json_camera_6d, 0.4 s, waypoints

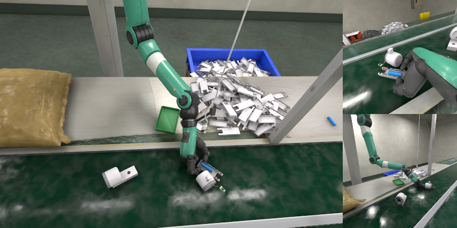R 122 208 838, 48 78 41, -55 63 -54, 15, tips 26 32 133, 26 82 135, 9 54 82. Camera 1532, 7 -61 -79
{"arm": {"position": [0.122, 0.208, 0.838], "rotation": [0.684, -0.030, -0.729, -0.554, 0.630, -0.545], "gripper": 0.015, "thumb": [0.026, 0.032, 0.133], "index": [0.026, 0.082, 0.135], "middle": [0.009, 0.054, 0.082]}}

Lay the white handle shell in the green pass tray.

{"arm": {"position": [0.108, 0.190, 0.828], "rotation": [0.700, -0.053, -0.712, -0.516, 0.651, -0.557], "gripper": 0.000, "thumb": [0.025, 0.047, 0.127], "index": [0.029, 0.064, 0.128], "middle": [0.009, 0.056, 0.078]}}
